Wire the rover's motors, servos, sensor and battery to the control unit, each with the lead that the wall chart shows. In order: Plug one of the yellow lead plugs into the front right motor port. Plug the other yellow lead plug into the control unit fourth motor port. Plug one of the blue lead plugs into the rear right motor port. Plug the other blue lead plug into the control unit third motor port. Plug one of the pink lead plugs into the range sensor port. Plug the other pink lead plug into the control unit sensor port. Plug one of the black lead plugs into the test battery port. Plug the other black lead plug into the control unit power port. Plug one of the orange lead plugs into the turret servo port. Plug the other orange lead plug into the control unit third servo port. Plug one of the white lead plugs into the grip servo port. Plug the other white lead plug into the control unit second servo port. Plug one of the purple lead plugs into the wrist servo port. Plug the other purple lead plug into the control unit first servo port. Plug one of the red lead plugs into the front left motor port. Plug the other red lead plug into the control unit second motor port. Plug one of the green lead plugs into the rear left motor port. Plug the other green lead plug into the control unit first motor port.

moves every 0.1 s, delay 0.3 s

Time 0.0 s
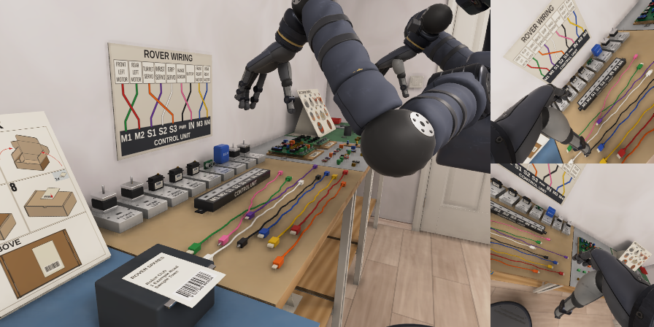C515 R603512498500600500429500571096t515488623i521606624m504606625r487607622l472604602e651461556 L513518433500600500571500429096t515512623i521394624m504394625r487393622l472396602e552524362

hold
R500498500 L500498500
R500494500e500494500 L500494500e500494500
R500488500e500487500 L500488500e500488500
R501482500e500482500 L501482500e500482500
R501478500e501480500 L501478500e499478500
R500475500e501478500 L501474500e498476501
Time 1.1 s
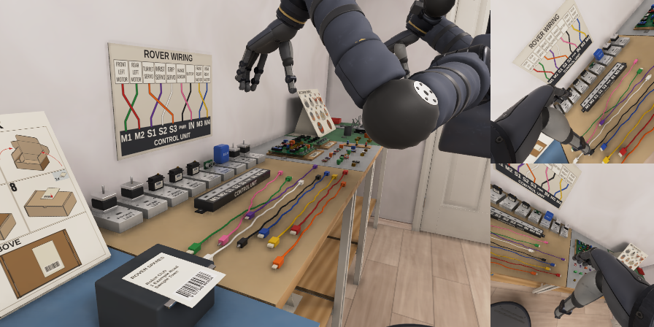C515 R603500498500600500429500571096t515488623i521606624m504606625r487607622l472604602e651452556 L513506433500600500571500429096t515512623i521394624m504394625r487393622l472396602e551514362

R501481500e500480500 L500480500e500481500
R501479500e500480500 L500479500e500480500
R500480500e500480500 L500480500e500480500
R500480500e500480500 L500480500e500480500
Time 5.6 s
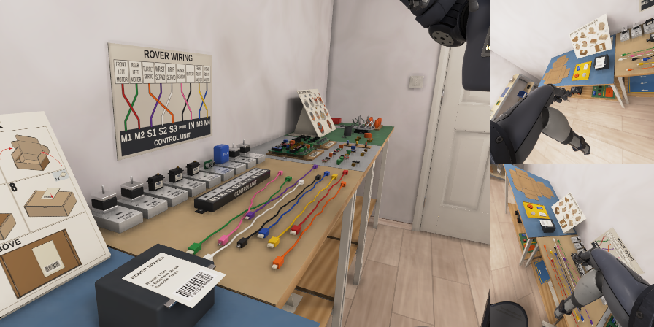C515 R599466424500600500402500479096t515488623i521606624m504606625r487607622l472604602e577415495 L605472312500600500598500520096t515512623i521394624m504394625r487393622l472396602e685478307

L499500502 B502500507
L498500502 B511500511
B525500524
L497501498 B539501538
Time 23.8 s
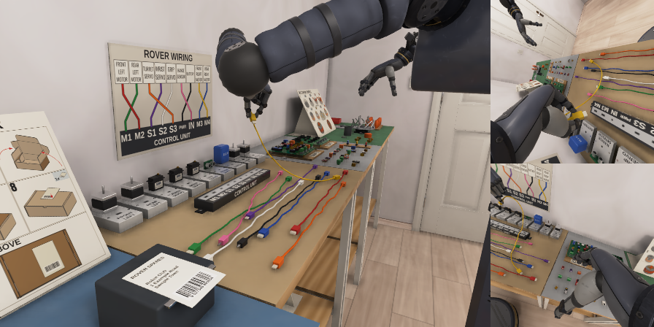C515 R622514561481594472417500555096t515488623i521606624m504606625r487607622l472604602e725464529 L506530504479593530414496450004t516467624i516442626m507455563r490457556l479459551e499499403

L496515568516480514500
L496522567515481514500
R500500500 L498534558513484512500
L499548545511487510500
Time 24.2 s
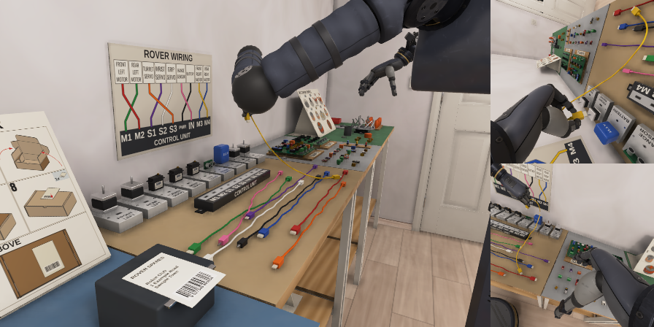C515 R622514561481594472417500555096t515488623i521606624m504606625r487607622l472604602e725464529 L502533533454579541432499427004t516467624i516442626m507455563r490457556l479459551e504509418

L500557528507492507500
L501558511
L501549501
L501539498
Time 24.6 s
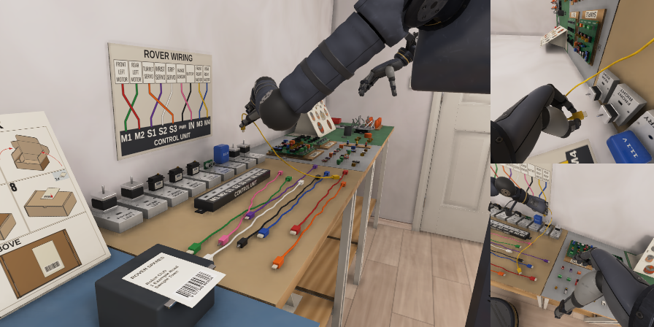C515 R623514561481594472417500555096t515488623i521606624m504606625r487607622l472604602e725464529 L500551557434564540450504413004t516467624i516442626m507455563r490457556l479459551e522522438

L501526499t502487496i502512495r500500499l500499500
L501515500t501492497i501508497
L500507500t501493498i501506498m500501501r500501500
Lr500500501l500501501
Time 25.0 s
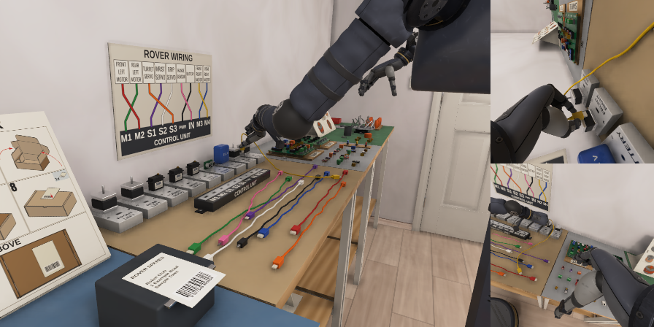C515 R622514561481594472417500555096t515488623i521606624m504606625r487607622l472604602e725464529 L500566557434563541451504413004t516467624i516442626m507455563r490457556l479459551e527525439

Lm500501501r500500501
Lm500500501r500500501
hold
hold
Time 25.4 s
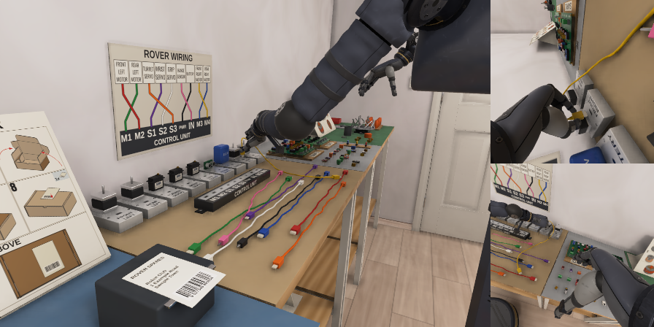C515 R622514561481594472417500555096t515488623i521606624m504606625r487607622l472604602e725464529 L500569557433562541450504413004t516468624i516441626m507456564r490457557l478459552e528526439

L501503499501499501500
L502506498502499502500
L503507499
L500505500
L499504500501500500500
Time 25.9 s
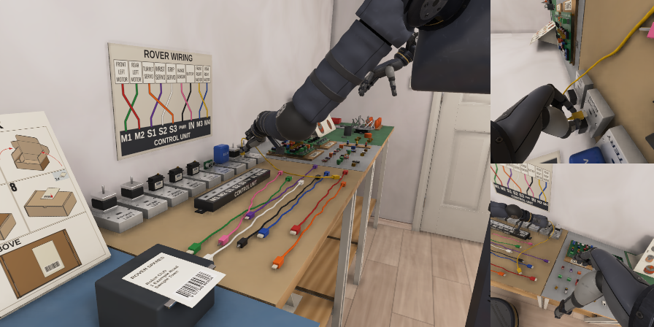C515 R622514561481594472417500555096t515488623i521606624m504606625r487607622l472604602e725464529 L500570557432561541451504413004t516468624i516441626m507455564r490458557l478459552e530528439

L499503499502500499500
L500503498502500499500
L499503498
L499503499501500500500i501508498l501500501
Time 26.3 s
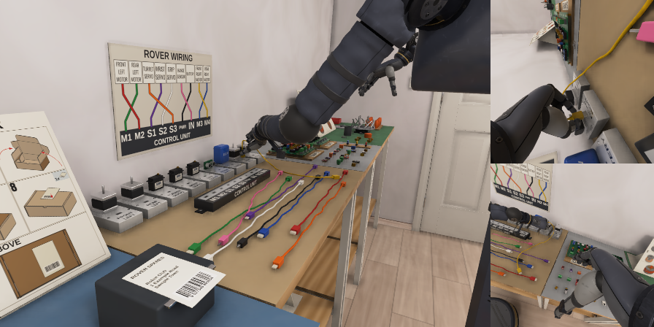C515 R622514561481594472417500555096t515488623i521606624m504606625r487607622l472604602e725464529 L500572557432560542451505413004t516468624i516441626m507455564r490458557l478459552e531528439

Lt502491498i502509497l501500500
Lt502490497i502511496m500500499r500500499
Lt502489497i502512496l500500499
Lt502487496i502513495
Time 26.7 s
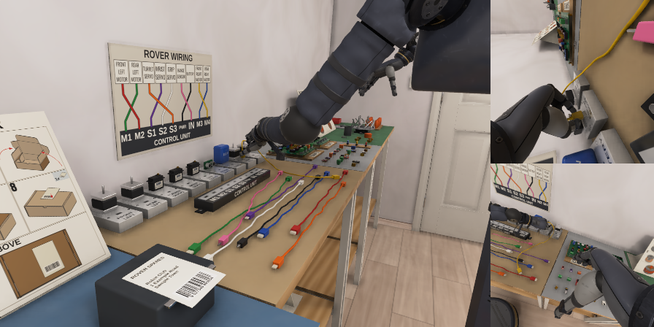C515 R623514561481594472417500555096t515488623i521606624m504606625r487607622l472604602e725464529 L500572556433560543451508413004t515467624i516441626m507455564r490457558l478459552e531529438

Lt502486496i502514495r500499499l500499499
Lt503482494i503518493
L500504499t504471488i505528487l501500500
L500506499499499499500t505465483i507533482
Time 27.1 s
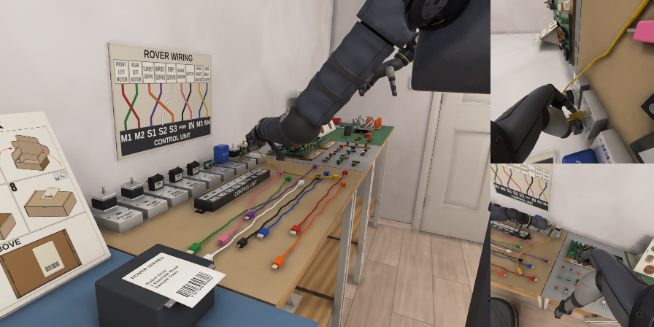C515 R622514561481594472417500555096t515488623i521606624m504606625r487607622l472604602e725464529 L500572556432560543451508413004t516467624i516441625m507455564r490457557l478459551e531529438

L500507498499498499500i507534481
L500508498499498500500
L500509498499498500500
L499510497
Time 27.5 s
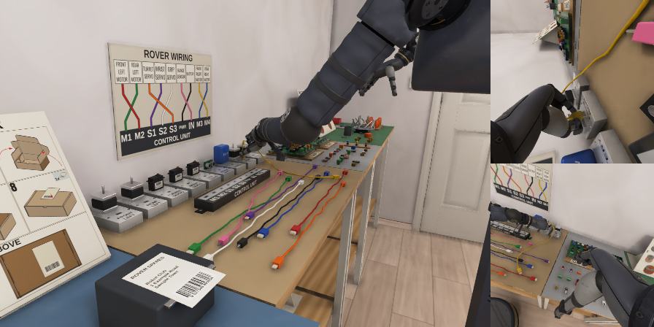C515 R623514561481594472417500555096t515488623i521606624m504606625r487607622l472604602e725464529 L500573556432560543452508413002t515466624i516441625m507455564r490457556l479458551e532529438

L498512497499498500500
L497512497
L498512496498499499500
Lt509468484m500499499
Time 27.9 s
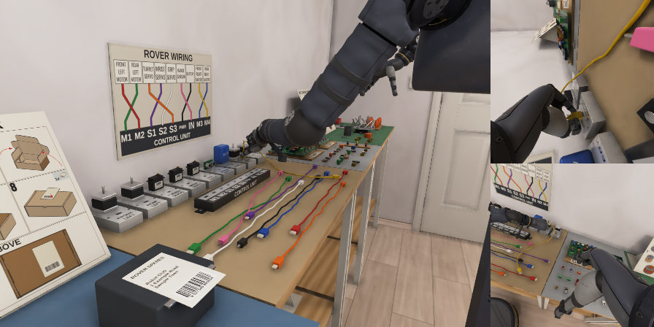C515 R623514560481594472417500555096t515488623i521606624m504606625r487607622l472604602e725464529 L501574556431559542454508412002t514465623i516441625m507455564r490457556l479458551e535530439

hold
L497510497
hold
L496512497
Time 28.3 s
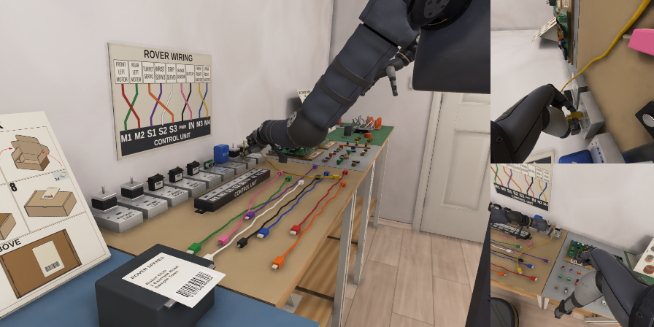C515 R623514560481594472417500555096t515488623i521606624m504606625r487607622l472604602e725464529 L501574556431559542454509412002t513465623i516441625m507455563r490457556l479458551e535531439

L496513497
L495515496498500499500
L495515496
L495512496
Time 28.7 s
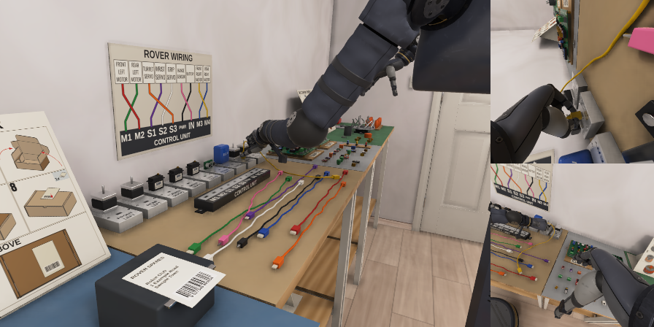C515 R623514560481594472417499555096t515488623i521606624m504606625r487607622l472604602e725464529 L501574556431559542454509412002t513464623i516441625m507454563r490457556l479458551e535531439

L496512496
hold
Lt510469485i508535481
hold
L495514496500499498500
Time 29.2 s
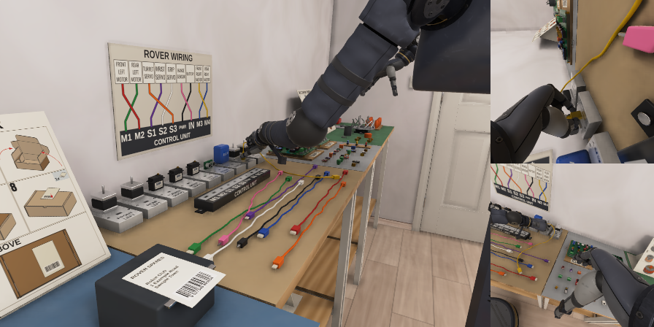C515 R623514560481594472417499555096t515488623i521606624m504606625r487607622l472604602e725464529 L501575556431559542453509412002t514464623i516440626m507454563r490457556l479458551e535530439

L495515495502499497500
L495516495497498499500t505468485i507536481
L495516496492498502500
L495515496494499501500
L494513496499499499500
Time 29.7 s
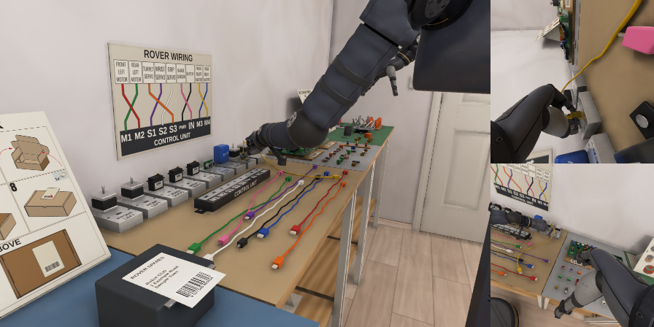C515 R623514560481594472417499555096t515488623i521606624m504606625r487607622l472604602e725464529 L501576556432559543454511412001t512463623i515439626m507454563r490457556l479458551e535531439

L494513496500499498500
hold
hold
L495511498497500500500t507477490i505530487
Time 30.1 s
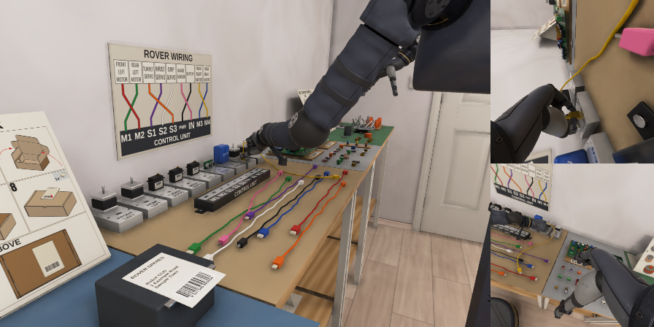C515 R623514560481594472417499555096t515488623i521606624m504606625r487607622l472604602e725464529 L501576556431559542455510411001t510462622i516439626m507454563r490457556l479458551e536531439

L496508499496501500500t502492498i501511497
L497506500495502501500t500501500i500499500
L498504501495502501500t500502500i500498500
L499501502t501503500i500498500
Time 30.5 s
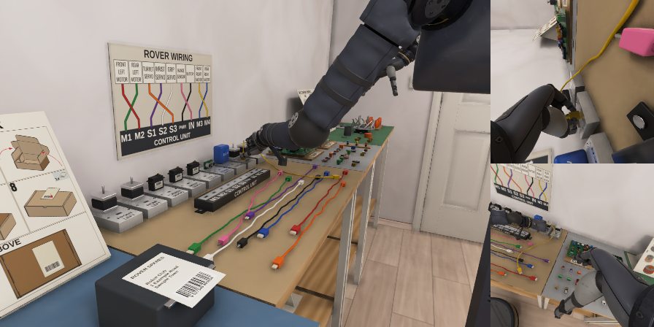C515 R623514560481594472417499555096t515488623i521606624m504606625r487607622l472604602e725464529 L501576556431559542454509412001t509463622i515438626m507454563r490457556l479458551e535531439

L501498501499501500500t501504500i500497500
L504494499t503509501i500493499m500502504r500502503l500501501
R501500500 L509487495499501501500t504508501i500496499m500503505r500501503l500502505
L519476489m499500506r500502506l500501504
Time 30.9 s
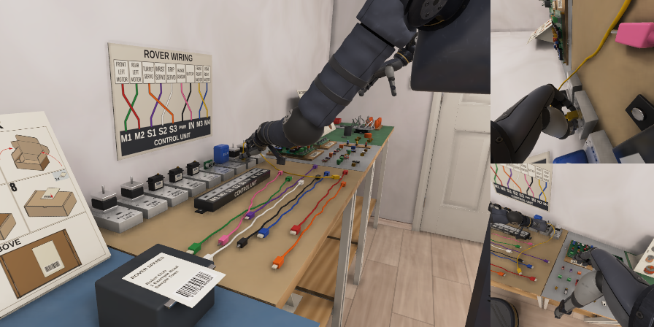C515 R622514561481594472417500555096t515488623i521606624m504606625r487607622l472604602e725464529 L500577556431560541452505412006t510466623i515435626m507454563r490457556l479458551e533529440

L527465484498500501500t502502501i500501500m499500506r500501504l500501503
L535456480497499499500m500500503l500500502
L540452477496497496500m500500502r500500502
L545453476495492490500t501500500m500500502l500500502
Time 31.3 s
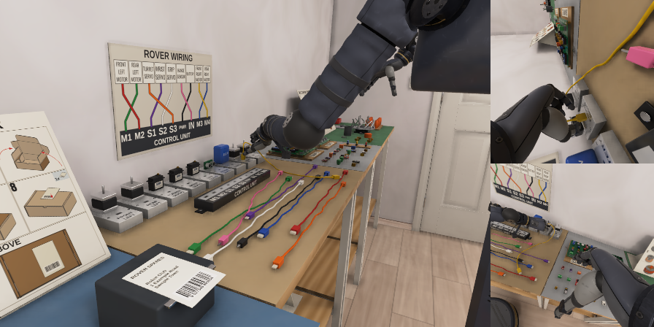C515 R622514561481594472417500555096t515488623i521606624m504606625r487607622l472604602e725464529 L506570553432560541451504413015t514474624i515431626m506456569r490459561l478460555e533531436

R499500500 L547457477493487483500r500500502
L549461478492483477500m500500502r500500502l500500502e513500520
L550467477491480473500m500500502l501500501e499491524
L551480476492479471500l501500501e493489519
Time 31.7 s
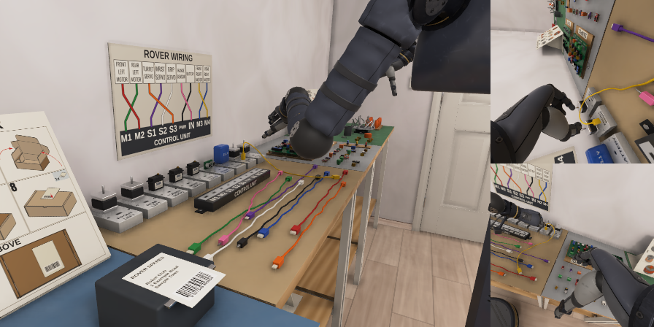C515 R622514561481594472417500555096t515488623i521606624m504606625r487607622l472604602e725464529 L526548542437572529461503408015t515474624i515431626m506457572r490459564l478461558e539536431

L550496476494479471500e493493510
L549513475497479471500e500502496
R500500499 L548527475499479471500e509511482
L546539476500480472500e517517470
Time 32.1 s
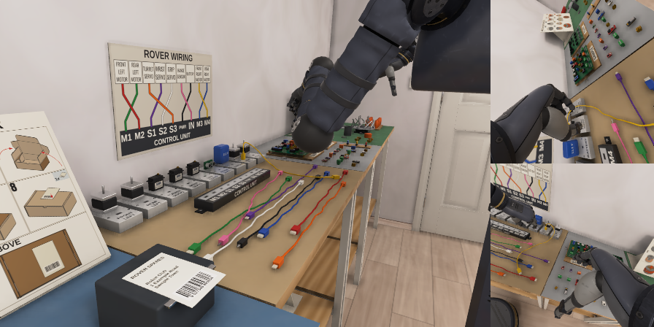C515 R622514561481594472417500555096t515488623i521606624m504606625r487607622l472604602e725464529 L549541531466594507490504401015t515474624i515431626m506457574r490459566l479461559e538533437

L542545478501482474500e526521463
L532547483502486480500
L522544488502491487500
L511537494501496493500
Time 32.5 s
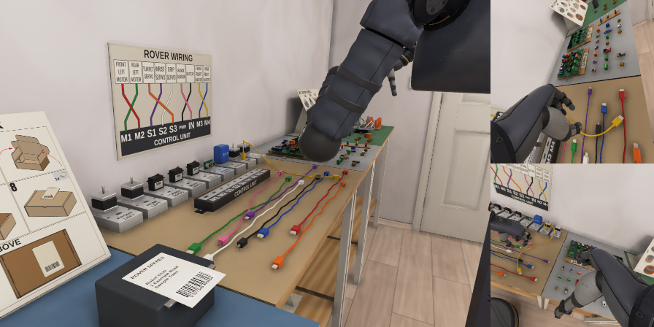C515 R622514561481594472417500555096t515488623i521606624m504606625r487607622l472604602e725464529 L567553522500600502517502401015t515474624i515431626m506457574r490459566l479461559e541537430

L503529498
L500516500
L500505500
hold
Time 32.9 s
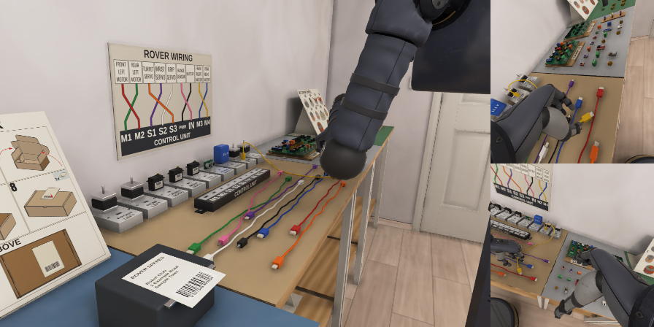C515 R622514561481594472417500555096t515488623i521606624m504606625r487607622l472604602e725464529 L576570517517598505528500404015t515474624i515431626m506457574r490459566l479461559e551543417

hold
L499503500502499493500
R500500500 L499506501504497486500
L498509501506497481500
